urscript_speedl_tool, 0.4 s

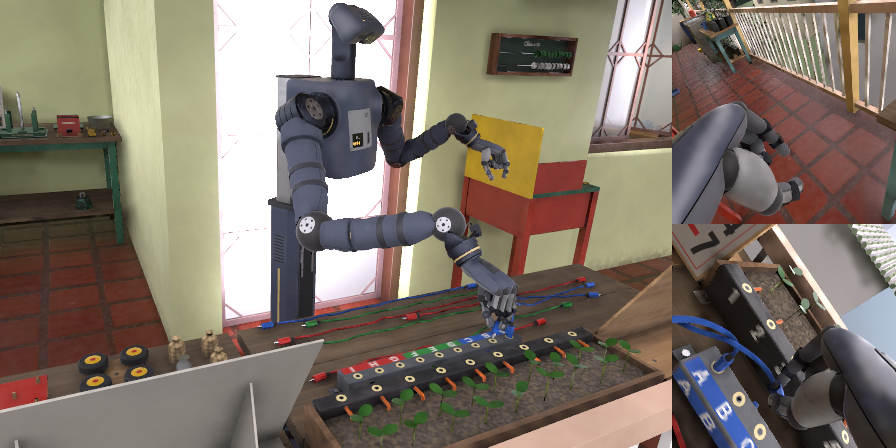R 348 523 960, 6 98 -17, 79 -15 -59, 1, tips 15 35 124, 16 59 125, 7 45 63, -10 42 56, -22 42 51. L 559 397 1745, 22 92 -33, -97 18 -13, 15, tips 15 -26 124, 15 -67 125, 6 -43 75, -10 -40 66, -21 -39 60. Base. Camera 611, 1 32 95, 100 -4 0

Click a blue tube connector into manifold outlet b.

speedl(in_tool([0.011, -0.003, -0.035, -0.06, 0.53, 0.45]), a=5) # right
rq_move(255) # right
set_thumb([0.000, 0.000, 0.000]) # right
set_index([0.000, 0.000, 0.000]) # right
set_middle([0.000, 0.000, 0.000]) # right
set_ring([0.000, 0.000, 0.000]) # right
set_little([0.000, 0.000, 0.000]) # right
speedl(in_tool([0.000, 0.000, 0.000, 0.00, 0.00, 0.00]), a=5) # left
rq_move(216) # left
set_thumb([0.000, 0.000, 0.000]) # left
set_index([0.000, 0.000, 0.000]) # left
set_middle([0.000, 0.000, 0.000]) # left
set_ring([0.000, 0.000, 0.000]) # left
set_little([0.000, 0.000, 0.000]) # left
set_base([0.000, 0.000, 0.000])
